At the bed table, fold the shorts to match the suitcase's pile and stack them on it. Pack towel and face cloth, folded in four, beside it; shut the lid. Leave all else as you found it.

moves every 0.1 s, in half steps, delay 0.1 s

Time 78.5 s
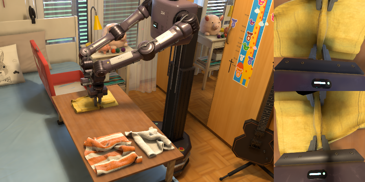C529 R439742658516594470413499452015e474653733 L451743634495599509588500548016e523644633

R504506505501502498492
L506504502
R505506506
hold
R505506506500500500506
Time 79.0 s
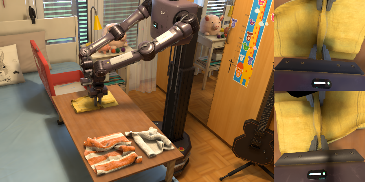C529 R439742658516594469412499452011e474653733 L451743634495599509588500548016e523645633

hold
L509502501
R505508506503500500490 L509502501500500500494
L507502500500500500494
hold
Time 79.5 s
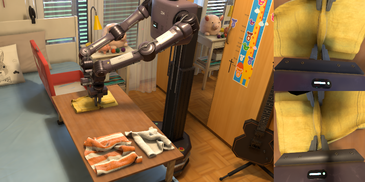C529 R439742658516594469412499452011e474654733 L452743634495599509588500548011e524645632

hold
R505506506 L506504502
hold
hold
L507502500
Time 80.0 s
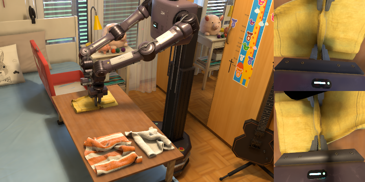C529 R439742657516594469412499452007e474653733 L452743634495599509588500548011e524645632

hold
hold
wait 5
R504500508 L507494500
R504494508 L507486500
R505484506504500498500 L506478499500498500500
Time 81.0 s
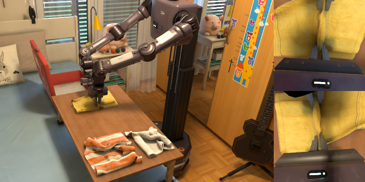C529 R439742658516594469412499452007e474654733 L452742634495599509588500548011e524645631

R505476506 L507470500
R505468503500500500500 L506466502497500498500
R505466503498500499500 L507464500495500497500
R502462504 L504460501495500497500
R500458503497500498500 L504458501495500497500
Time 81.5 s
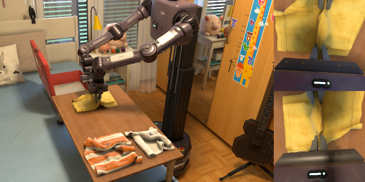C529 R439735658517594470412501452007e472653736 L452734634496600507587500548011e526643626

R500454503 L504454501493500495500
R502450504 L504450501493500495500
R503444502498500499500 L504444501495500497500
R503446502 L504446501495500497500
R503466502 L504464501
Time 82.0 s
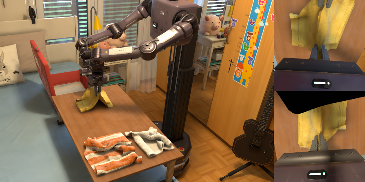C529 R439721659518593468412501452007e470652740 L452721633499600501587500548011e524638625

R503488502 L505488503498500499500
L504498501
hold
hold
hold
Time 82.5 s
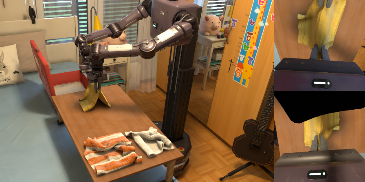C529 R439719659519593468412501452007e470651740 L452718633500600500587500548011e524638625

hold
L505498503
hold
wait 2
R500478500495500507500 L501478498497500505500e499480487
R498458499492500511500e489496526 L500458497491500509500e504468471
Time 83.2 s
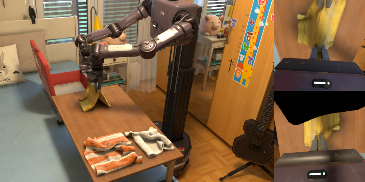C529 R438718659518593468412501452007e470651740 L452718634500600500587500548011e524638625

R500448500492498511500e481486531 L500448500490500510500e504466473
R498448499492498511500e482482526 L500450500490500510500e505468476
R497450498492500511500e483482524 L498450499490500510500e503466482
R497452498494500513500e483480524 L500450497490500510500e502466484
R497450498492500514500e484478523 L500450497490500510500e502466484
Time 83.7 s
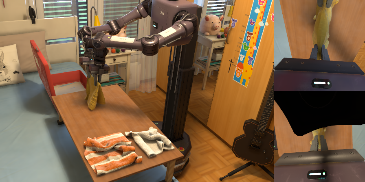C529 R437705658507592461413487452007e466649749 L451705633490599490587514548011e527629616

R498454499492500511500e485478521 L500454497491500509500e501468488
R500470500495500507500e490484510 L501472498e498480496
L502490501499500502500
R503500500
hold
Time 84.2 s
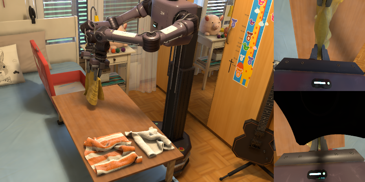C529 R436698658501591458414479453007e463645754 L450697633484598486586521547011e527623613

hold
hold
hold
hold
hold
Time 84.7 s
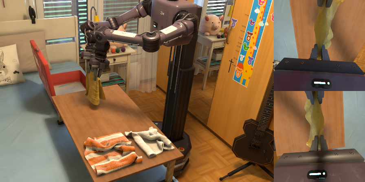C529 R436698658501591458414479453007e463646754 L450697633484598486586521547011e528623613

B500497500
R504498501499498502500 B500490500
B500480500
B500470499
B500462499
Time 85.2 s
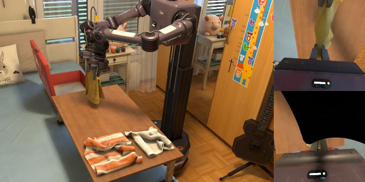C529 R434698661501591458415479452007e461646758 L448697637484598486586521547011e526623616

B500455499
R499498504 B499449499
B499444499
B500441500
B500440500
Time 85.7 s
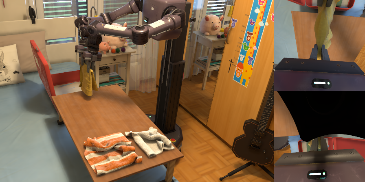C529 R421698687501590457414479453007e449646781 L434697662484598486586521547011e513623639

B500439499
B500440498
B500442499
B499447499
B499452499
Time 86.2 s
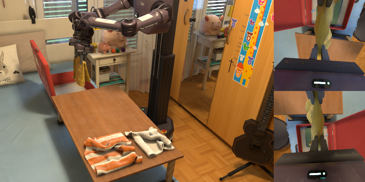C529 R404698717501590457414479453007e433646811 L418697692484598486586521546011e497623668

B500459499
B500466500
B500475500
B500484500
hold
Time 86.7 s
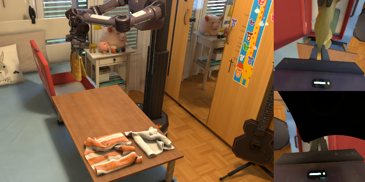C529 R395698734501590457414479453007e424646829 L408697709484598486586521546011e487623687

hold
hold
hold
hold
hold
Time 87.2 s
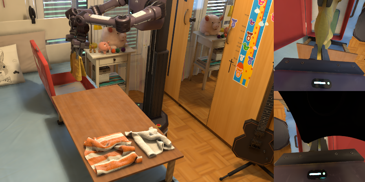C529 R395698734501590457414479453007e423646831 L409697708484598486586521546011e486623688

hold
hold
hold
hold
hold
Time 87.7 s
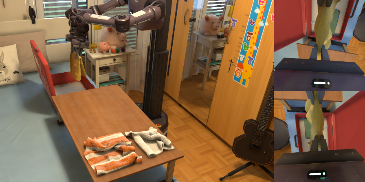C529 R395698734501590457414479453007e423646831 L408697709484598486586521546011e486623688

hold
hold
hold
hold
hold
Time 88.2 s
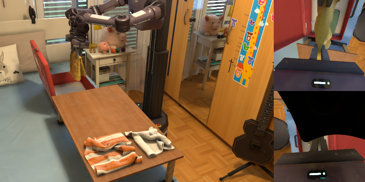C529 R395698734501590457414479453007e423646831 L408697709484598486586521546011e486623688

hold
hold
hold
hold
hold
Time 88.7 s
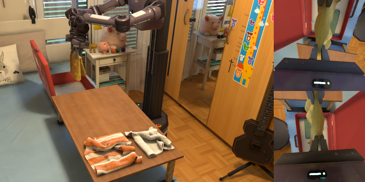C529 R395698734501590457414479453007e423646831 L408697709484598486586521546011e486623688

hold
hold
R502506501e499506494 L504506501e497508505
R502522501e499522494 L504522501e497524505
R504536501e499536494 L503536500e497538505
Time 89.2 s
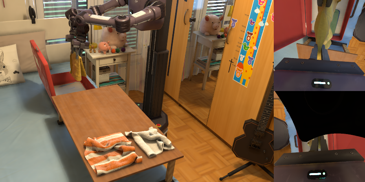C529 R395699734501590457414479453007e423646831 L409699709484598486586521546011e486624688

R503546500e501544496 L501546498e497546505
R502552501e501546496 L502552501e497548505
R502548501e501544496 L503548502e497546505
R502540501e501542496 L504540501e497544505
R502536501e499540494 L504536501e497542505
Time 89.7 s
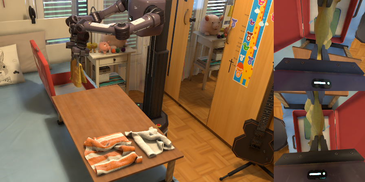C529 R395713734501590457414479453007e423658831 L408712709484598486586521546011e486636688

R504540501e499540494 L504540501e497542505
R502538501e499540494 L503540500e497540505
R502530501e497536493 L503530500e495538504
R502516501e497524493 L502514501e495526504
hold
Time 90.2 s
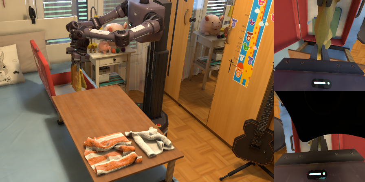C529 R395723734501590457414479453007e423669831 L408722709484598486586521546011e486647688

hold
R504498501
hold
hold
hold
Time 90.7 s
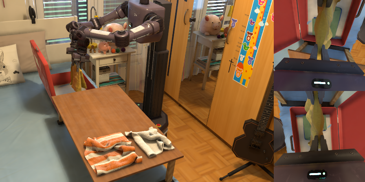C529 R395723734501590457414479453007e423671831 L408722709484598486586521546011e486648688

hold
hold
hold
hold
hold
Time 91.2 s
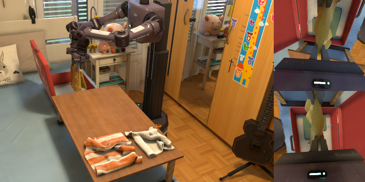C529 R395723734501590457414479453007e423671831 L408722709484598486586521546011e486648688

hold
hold
R500498500 L500500497
R484504488498500503500 L485504487498500503500e493492507
R466510476496500509500e495486479 L467510477494500508500e485484511
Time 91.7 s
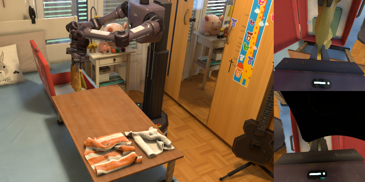C529 R393723733500590457414478453007e423670830 L407723708483598485586522546011e485647689

R458512473495500511500 L459512471493498510500
R460512474495500511500 L461516472493498510500
R464518475495500511500 L466518476494500508500
R464518475495500511500 L467520474493500510500
R465520477495500511500 L467520477495500511500
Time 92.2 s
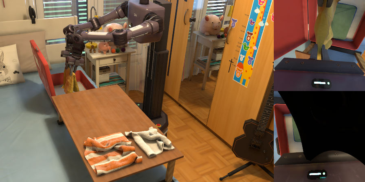C529 R382728725492588453417468454007e422668824 L395728700475595479584531545010e482647693

R468522480496500509500 L471522479495500511500
R471524482496502509500 L472524480493498510500
R473524483493500510500 L474526482494498508500
R473528486494500508500 L474528484494500508500
R473530486497500508500 L474530484495500507500
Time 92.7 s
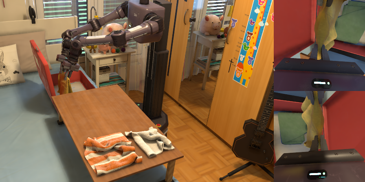C529 R374735721486585449420460456007e423669820 L388735695469592475580540544010e480650696

R476532485497500508500 L476534485497500505500
R478538487495500507500 L478536487498500506500
R481540489495502507500 L481540489497500508500
R486540492498502506500 L487540491495500507500
R495542497499500504500 L498542496497500505500
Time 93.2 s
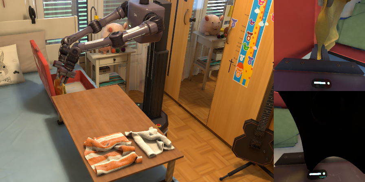C529 R367746717481583447422455457007e426669812 L380746692464589472578545543010e477656706

R503542502498500503500 L506542502
R513544506 L515544506
R519542511 L522542511
R526532516 L527532514
R532520518 L533520516
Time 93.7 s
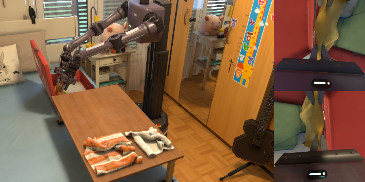C529 R369759718480582446422453458007e430674808 L382759693462588472578547542010e477664713

R538514522 L543512518
R546508525 L549508525
R548506526501500498500 L550506526502500497500
R546506525503500495500 L546506525503500495500
R544506524503498495500 L544506524503500495500
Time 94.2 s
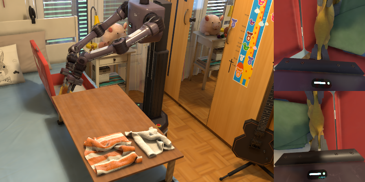C529 R379762723480582447422454458007e431680821 L393762698463589472578546543010e483665700

R543504523502498494500 L541504522502500494500
R527500514501500496500 L528500512
R510500507 L511498505501500498500
hold
hold
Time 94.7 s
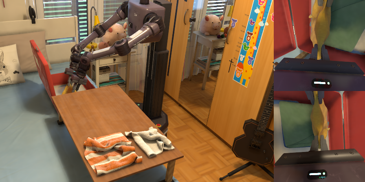C529 R386763727484584448420458457007e432683827 L399763702466590474579542543010e487666696

hold
hold
hold
R500496500 L500498500
hold
hold
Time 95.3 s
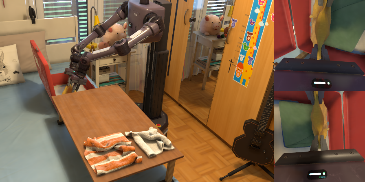C529 R385763727484584448420458457007e432683827 L399763702466590474580542543010e487666696

hold
hold
R519502511502500497500 L522500511503500495500
R535506520506500492500 L538504519506500492500
R543508523506500492500 L543506523504500491500e502500497
R540510523507500490500 L541510522505500489500
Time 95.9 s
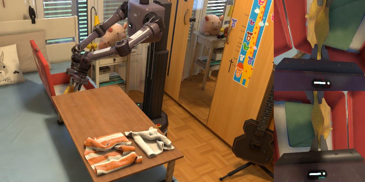C529 R390764729487586450419462456007e432683829 L404764704470592476581538544010e488666695

R538514522508500489500 L539514521506500487500
R538518519509500487500 L538518519508498486500
R538524519509500484500 L537522521509498484500
R535528520509500484500 L535526520510500483500
R532530518509500484500 L532530518509502484500
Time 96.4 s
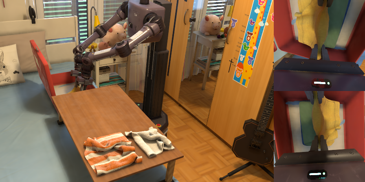C529 R400770735498590457415476454006e433685830 L414769710482597482585524547010e488668695

R527532514509500484500 L528532515509500484500
R521534512508500486500 L524534512508500486500
R517536510509500487500 L519536508506500487500
R514538508507500490500 L513540506506500492500
R508536506503500495500 L509536504503500495500
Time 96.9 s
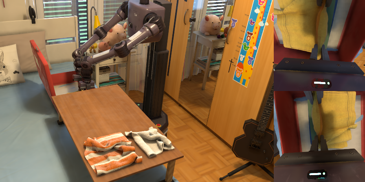C529 R406780738510593464413491452006e435686823 L420779713496599489587509548010e486672703

R505522503 L508522503
R503506502 L502504501500500500500
hold
hold
R502498501501500498500
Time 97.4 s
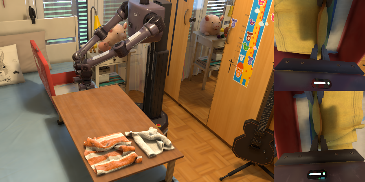C529 R406784738511593464412492452006e436686819 L420784713497600490587507548010e484674709

hold
R503498502500500500514 L504498501500500500510
R505498503 L506496502
R507496505500500500528 L508496503500500500525
R509494504 L509494504
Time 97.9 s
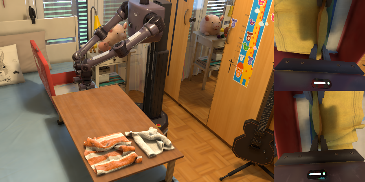C529 R406784738512593464412493452006e436686819 L420783714497600491587507548021e484674709

R513492506500500500538 L514492505500500500517
R514488508 L514488505
R514486508500500500521 L514484508500500500505
R514482508 L515482506
R513478506 L515478506
